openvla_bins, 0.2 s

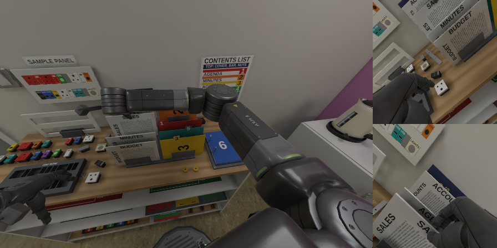R -254 -36 561, -5 55 83, -30 -81 51, 0, tips 16 42 123, 19 55 125, 3 54 125, -13 52 122, -28 52 110. L -395 230 390, -1 74 67, 8 67 -74, 96, tips 15 12 123, 21 -106 124, 4 -106 125, -13 -107 122, -28 -104 102. Base. Camera 578, 1 -74 -67

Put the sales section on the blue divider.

128 109 112 111 132 126 0 128 128 128 128 128 128 128 128 128 128 128 128 128 128 128 128 128 128 128 128 128 255 128 128 128 128 128 128 128 128 128 128 128 128 128 128 128 128 128 128
